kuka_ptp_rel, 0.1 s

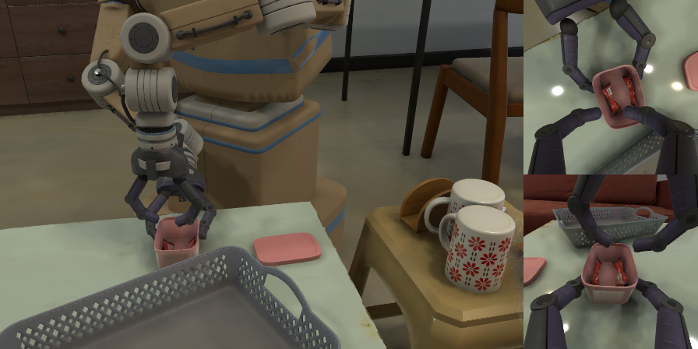R joints 68 -15 -105 65 25 -46 151, 498 210 25, 74 56 -38, 61 -80 0, 62, tips 0 -41 146, 0 37 147. L joints 121 17 -114 74 -73 16 79, 532 216 64, 0 0 -100, -37 93 0, 28, tips 0 25 131, 0 -20 131. Torso joints 77. Camera 1037 739 519, -75 -49 -45, -54 84 -1

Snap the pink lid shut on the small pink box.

R: PTP_REL {A1 -0.01, A2 -0.01, A3 0.01, A4 -0.05, A5 -0.02, A6 0.03, A7 0.02}
R: GRIP(47.0)
L: PTP_REL {A1 1.08, A2 -0.17, A3 -0.72, A4 0.23, A5 0.23, A6 1.06, A7 0.27}
L: GRIP(38.4)
